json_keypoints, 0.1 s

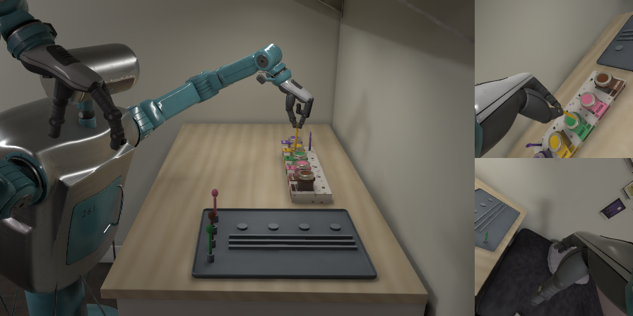R 444 -314 360, 0 0 -100, 100 0 0, 96, tips 15 -12 123, 21 106 124, 4 106 125. L 616 447 182, -1 -1 -100, -100 -7 1, 0, tips 15 -38 124, 17 -52 126, 6 -44 63. Base. Camera 880 -840 566, -32 88 -36, 94 34 0
{"right": {"points": [444.4, -313.6, 480.0, 386.4, -313.7, 360.0, 502.4, -313.6, 360.0], "thumb": [15.0, -12.0, 123.1], "index": [21.2, 105.6, 124.3], "middle": [4.0, 106.3, 125.3]}, "left": {"points": [617.1, 448.6, 302.1, 606.3, 446.6, 182.1, 626.2, 448.0, 182.0], "thumb": [15.4, -38.2, 124.1], "index": [16.7, -52.1, 125.7], "middle": [6.4, -44.2, 63.1]}, "base": [0.0, 0.0, 0.000]}

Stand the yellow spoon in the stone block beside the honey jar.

{"right": {"points": [444.5, -313.7, 480.0, 386.5, -313.8, 360.0, 502.5, -313.8, 360.0]}, "left": {"points": [631.5, 499.6, 303.1, 621.2, 495.9, 183.1, 640.6, 500.5, 183.0], "thumb": [17.0, -48.9, 120.3], "index": [18.3, -41.6, 121.9], "middle": [6.4, -44.2, 63.0]}, "base": [0.0, -0.1, 0.000]}
